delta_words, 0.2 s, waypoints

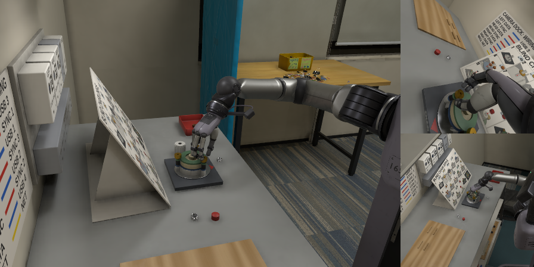R 28 462 825, -7 99 -9, -64 -11 -76, 26, tips 12 20 105, 20 58 105, 5 59 105, -9 34 55. Base. Camera 546, 2 43 90, 100 -4 0

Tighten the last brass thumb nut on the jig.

R left 1 up 1 tipnear 1 ccw 30 open 1t500500500i500500500m500500500r500501500 B500500500
